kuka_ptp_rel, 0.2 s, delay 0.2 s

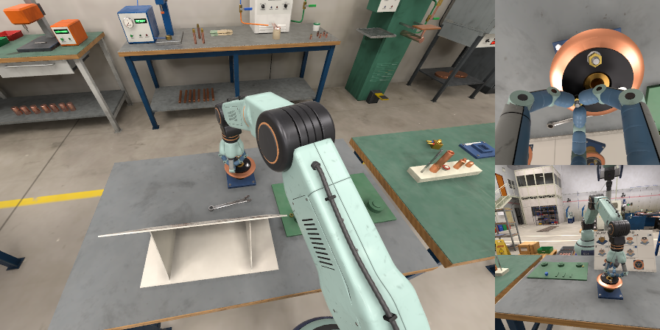R joints -14 48 66 -2 60 147, 610 149 947, 1 0 -100, -68 -73 0, 11, tips 0 -13 132, 13 3 133, -10 9 132. Torso joints 299. Base. Camera 49 195 1551, 67 -13 -73, -18 -98 0

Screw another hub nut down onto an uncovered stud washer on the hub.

GRIP(21.3)
SET_index({index_x -0.2, index_y 2.2, index_z -0.1})
SET_middle({middle_x -0.8, middle_y -1.7, middle_z 0.9})
